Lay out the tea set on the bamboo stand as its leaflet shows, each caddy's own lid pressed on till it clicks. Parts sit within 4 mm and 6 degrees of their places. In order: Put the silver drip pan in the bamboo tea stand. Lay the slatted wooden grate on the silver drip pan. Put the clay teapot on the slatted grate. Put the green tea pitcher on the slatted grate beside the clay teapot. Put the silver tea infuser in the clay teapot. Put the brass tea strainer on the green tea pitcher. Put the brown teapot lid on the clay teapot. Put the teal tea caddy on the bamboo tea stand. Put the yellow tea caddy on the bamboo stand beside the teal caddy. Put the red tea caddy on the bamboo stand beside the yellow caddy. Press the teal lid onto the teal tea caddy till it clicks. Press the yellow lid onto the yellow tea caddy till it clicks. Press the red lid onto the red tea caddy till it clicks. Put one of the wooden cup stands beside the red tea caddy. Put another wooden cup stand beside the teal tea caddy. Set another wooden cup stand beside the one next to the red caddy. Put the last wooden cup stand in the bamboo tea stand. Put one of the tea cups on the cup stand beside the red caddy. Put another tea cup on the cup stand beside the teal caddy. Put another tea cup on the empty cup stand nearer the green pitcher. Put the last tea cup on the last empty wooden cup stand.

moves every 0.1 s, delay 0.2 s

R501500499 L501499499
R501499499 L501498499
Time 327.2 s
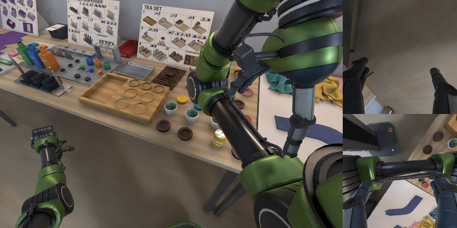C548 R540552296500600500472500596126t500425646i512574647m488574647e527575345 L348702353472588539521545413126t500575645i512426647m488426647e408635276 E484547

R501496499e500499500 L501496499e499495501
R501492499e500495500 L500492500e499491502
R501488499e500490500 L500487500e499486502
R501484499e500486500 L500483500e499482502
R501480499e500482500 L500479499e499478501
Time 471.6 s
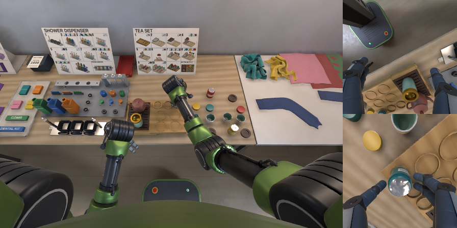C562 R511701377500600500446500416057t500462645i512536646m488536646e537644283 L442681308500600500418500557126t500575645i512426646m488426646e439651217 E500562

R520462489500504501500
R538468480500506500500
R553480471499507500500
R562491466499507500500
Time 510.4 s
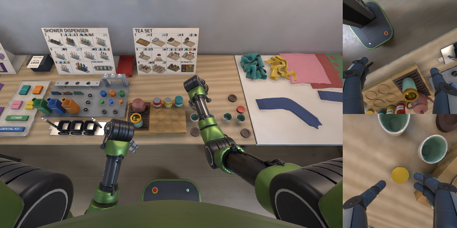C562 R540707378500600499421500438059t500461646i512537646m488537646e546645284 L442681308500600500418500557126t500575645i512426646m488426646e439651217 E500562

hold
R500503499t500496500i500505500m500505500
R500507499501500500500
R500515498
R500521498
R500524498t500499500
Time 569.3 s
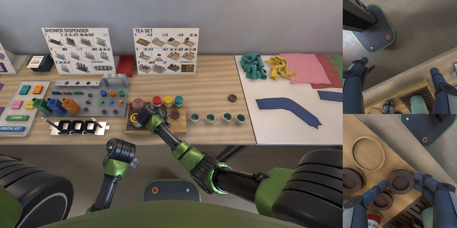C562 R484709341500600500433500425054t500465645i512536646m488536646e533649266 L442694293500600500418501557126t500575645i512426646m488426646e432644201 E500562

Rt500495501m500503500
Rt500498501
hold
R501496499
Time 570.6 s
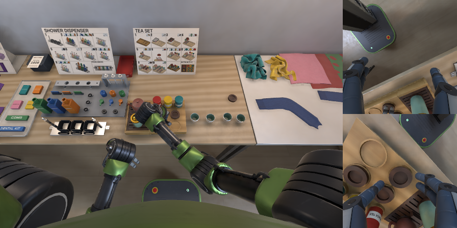C562 R484704341500600500434500425066t500458646i512540646m488542646e533649266 L443694293500600500418501557126t500575645i512426646m488426646e432644201 E500562

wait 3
R502492500t500496500i500505500m500504500
R506485502
R522479509499499500500t500496500
R540477517499498500500
R556481524
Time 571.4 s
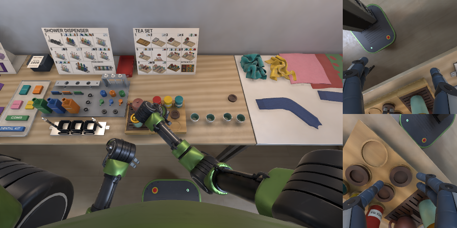C562 R485702341500600500433500425071t500455646i512544647m488544646e533649266 L443694293500600500418501557126t500575645i512426646m488426646e432644201 E500562

R564487528500497500500
R568493529
R569496530501497500500
R569498529
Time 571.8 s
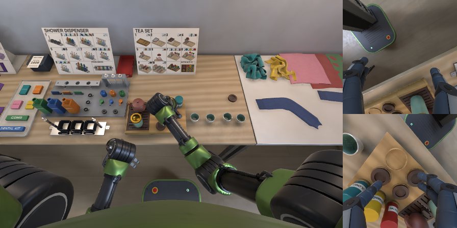C562 R499696348500600499435499424075t500454646i512545646m488545646e539650266 L443694293500600500418501557126t500575645i512426646m488426646e432644201 E500562

R568499530501498500500
R568499530500498499500
R568499530500497499500
R568499530
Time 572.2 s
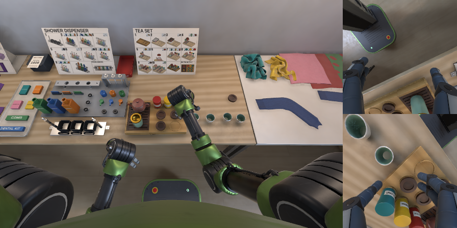C562 R521695358499600499437499422075t500454646i512545646m488545646e545651266 L442694293500600500418501557126t500575645i512426646m488426646e432644201 E500562

R568499530501498500500
R568499529501498500500
R568499529501497500500
R568499530
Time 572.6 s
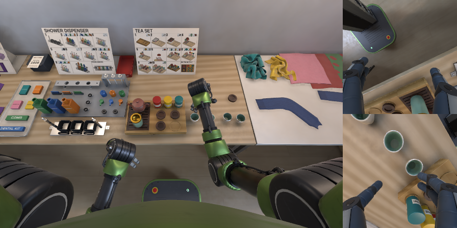C562 R542695368500600499439499420075t500454646i512545646m488545646e549650271 L442694293500600500418501557126t500575645i512426646m488426646e432644201 E500562

R568499530501498499500
R568500530501498499500
R568500530501497499500
R568503530
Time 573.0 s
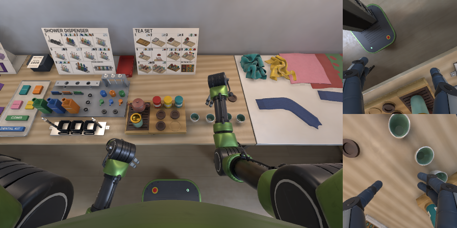C562 R564695378499600499442499419075t500454646i512545646m488545646e555648278 L442694293500600500418500557126t500575645i512426646m488426646e432644201 E500562

R567507529501497500500
R564516528501497500500
R558525525501497500500
R542529518
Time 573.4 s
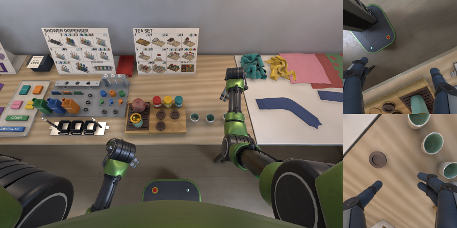C562 R585696388500600499444499417075t500454646i512545646m488545646e562643288 L442694293500600500418500557126t500575645i512426646m488426646e432644201 E500562

R525528510
R511520503501499499500
hold
hold
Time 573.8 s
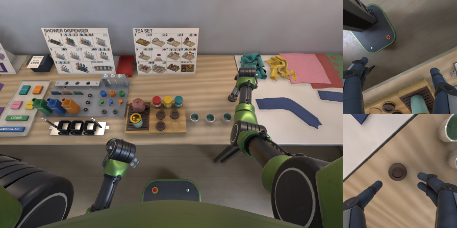C562 R600703394499600499446499416075t500453646i512545646m488545646e569636297 L442694293500600500418500557126t500575645i512426646m488426646e432644200 E500562

hold
R499499499500500500500
hold
hold
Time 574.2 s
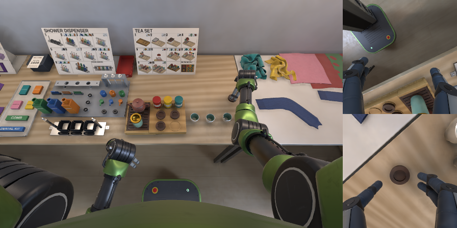C562 R602707395500600500447500415075t500453646i512545646m488545646e570636298 L442694293500600500418500557126t500575645i512426646m488426646e432644201 E500562

hold
R500499499
R500501499
R500505500
R499511500
R499518501
R498522500
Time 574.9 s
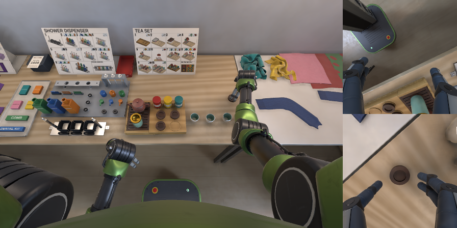C562 R602708395500600500447500415075t500453646i512545646m488545646e570635298 L442694293500600500418500557126t500575645i512426646m488426646e432644201 E500562

R499523500
R499520499
R499514499
R499509499
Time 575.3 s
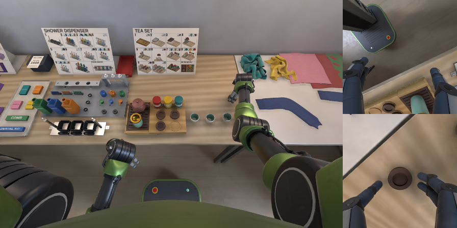C562 R602715395500600499447500415075t500453646i512545646m488545646e571633301 L442694293500600500418500557126t500575645i512426646m488426646e432644200 E500562

hold
R500501499
hold
hold
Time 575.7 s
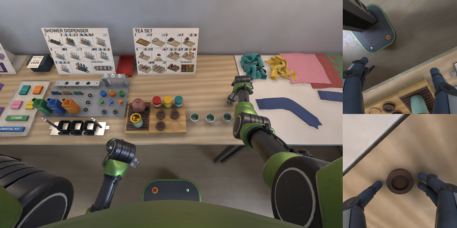C562 R602719396500600500447500415075t500453646i512545646m488545646e571632303 L442694293500600500418500557126t500575645i512426646m488426646e432644200 E500562

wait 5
R499499499
hold
hold
Rt500505500i500495500m500494500
hold
Rt500505500i500495500
Rt500505500i500495500m500495500
Rt500505500i500495500m500495500
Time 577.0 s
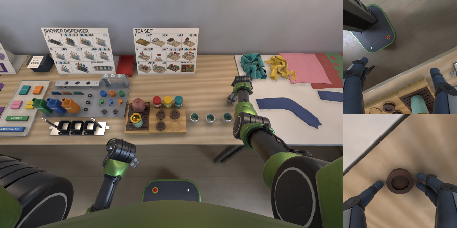C562 R601719396500600500447500415069t500456646i512542646m488542646e571632303 L442694293500600500418500557126t500575645i512426646m488426646e432644201 E500562

Rt500505500i500495500m500495500
Rt500505500i500495500m500495500
Rt500505500i500495500m500495500
Rt500505500i500495500m500496500
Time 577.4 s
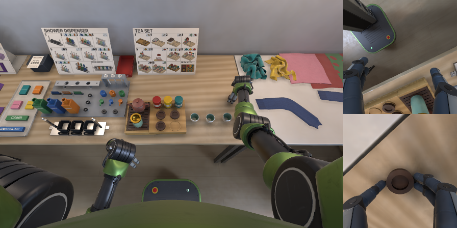C562 R602719396500600500447500415058t500461646i512537646m488536646e571632303 L442694293500600500418500557126t500575645i512426646m488426646e432644201 E500562

R499498499t500501500i500495500m500495500
R499494499t500505499i500497500m500497500
R499487499t500515496i500490498m500490498
R494472496500501500500t500524493i500484496m500484496
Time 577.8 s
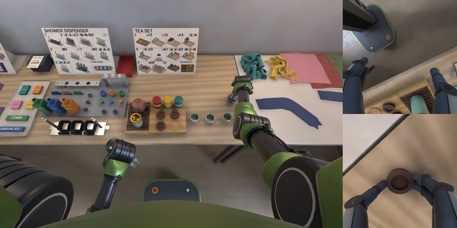C562 R601718396500600500447500415052t500464646i512533647m488532646e571632303 L442694293500600500418500557126t500575645i512426646m488426646e432644201 E500562

R486458491500502500500t500524493i500482495m500482495
R471455483500503500500t500524494i500480495m500481496
R458459475500503500500t500523494m500481495
R446471468500503500500
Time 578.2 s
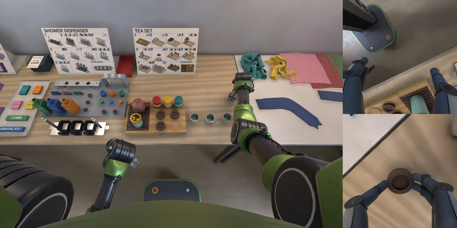C562 R599710394500600500446500416048t500467644i512533647m488532646e569635298 L442694293500600500418500557126t500575645i512426646m488426646e432644200 E500562

R440481465500503500500
R437490464500503500500
R437495463499503500500
R436498463499503501500
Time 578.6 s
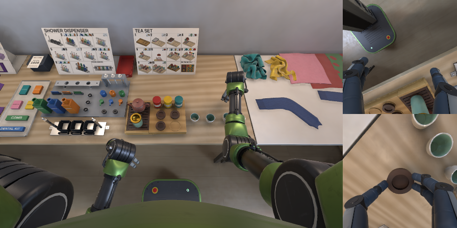C562 R583701385500600501443501418048t500467644i512533647m488532646e562644286 L442694293500600500418500557126t500575645i512426646m488426646e432644201 E500562

R436499463499503501500
R436499463500503501500
R437499463500503500500
R437500463500503500500
